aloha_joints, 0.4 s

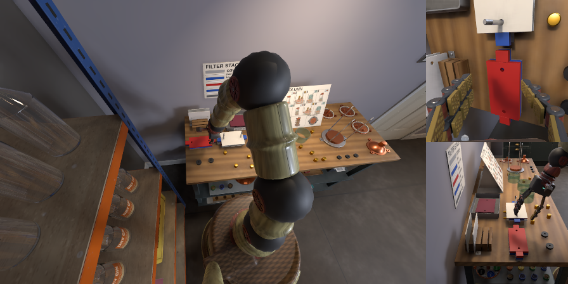R joints 1 12 28 114 7 0 94, 592 -11 134, 43 -1 -90, -88 21 -42, 76. Torso joints 266. Base. Camera 43 167 925, 52 -19 -83, -34 -94 0
[0.022, 0.211, 0.484, 1.996, 0.130, 0.007, 1.637, 0.58, 0.266, 0.000, 0.000, 0.000]

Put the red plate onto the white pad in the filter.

[-0.020, 0.341, 0.380, 1.881, -0.027, 0.265, 1.836, 0.64, 0.266, 0.000, 0.000, 0.000]
